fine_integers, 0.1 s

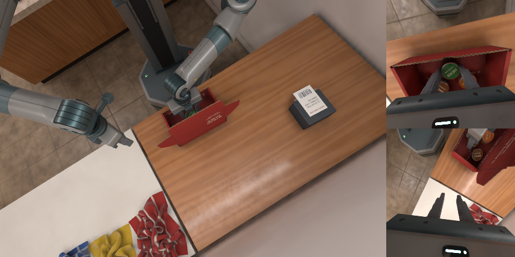R 655 -266 222, 0 0 -100, 88 47 0, 38. L 608 -12 19, 7 0 -100, -5 100 0, 55. Base. Camera 957 -9 922, -30 -3 -95, 41 90 -16
65459,-26615,22185,-16126,-26945,-51,3807,60823,-1191,1906,-820,30674,42,5490,0,0,0

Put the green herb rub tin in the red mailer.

65564,-26410,22222,-16240,-26868,-51,3807,60831,-1161,1849,-820,30674,31,4902,2,-10,3
